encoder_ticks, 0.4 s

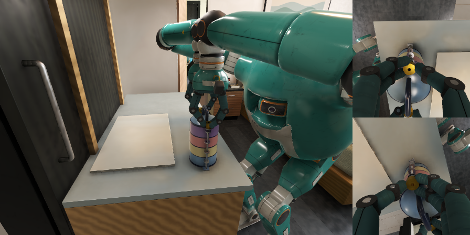R joints 136 59 -74 123 111 -91 -46, 391 -62 865, 1 0 -100, -77 64 0, 11, tips 0 -15 145, 12 15 146, -12 11 146. L joints 129 53 -66 112 -75 98 67, 434 43 865, 0 0 -100, 92 -39 0, 8, tips 0 13 145, 12 -10 145, -12 -15 146. Torso joints 275. Base. Camera 694 406 1077, -37 -83 -41, -91 42 -2
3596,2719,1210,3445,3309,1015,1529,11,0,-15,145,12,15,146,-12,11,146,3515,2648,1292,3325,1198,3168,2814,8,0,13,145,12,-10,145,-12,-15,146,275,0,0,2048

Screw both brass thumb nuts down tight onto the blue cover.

3596,2719,1210,3445,3308,1015,1529,0,0,-6,142,12,5,142,-12,8,144,3509,2644,1300,3326,1195,3173,2735,0,0,-17,127,12,10,135,-12,10,133,275,0,0,2048
